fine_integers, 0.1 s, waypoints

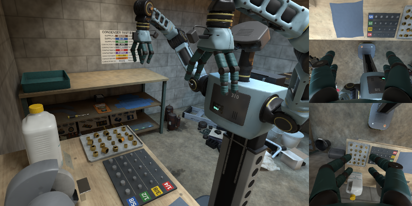R 402 -311 429, 1 -1 -100, -17 99 -1, 39, tips 19 -28 131, 19 27 131, -19 27 131, -19 -27 131. L 443 159 452, 0 0 -100, 0 -100 0, 112, tips 19 66 131, 19 -66 131, -19 -66 131, -19 66 131. Base. Camera 819 489 581, -49 -78 -38, -86 52 5
40203,-31065,42900,-2648,31169,-216,3883,1858,-2757,13084,1857,2747,13124,-1857,2746,13124,-1857,-2741,13123,44317,15881,45174,31405,13,-32,11170,1856,6610,13104,1857,-6607,13105,-1857,-6607,13104,-1857,6614,13101,0,0,0

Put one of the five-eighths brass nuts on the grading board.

41317,-40610,36613,-2413,29525,-401,3836,1858,-2802,13067,1857,2743,13139,-1857,2743,13139,-1857,-2744,13138,44291,15789,45110,31408,19,-2,11170,1856,6610,13104,1857,-6607,13105,-1857,-6607,13104,-1857,6614,13101,65,69,8
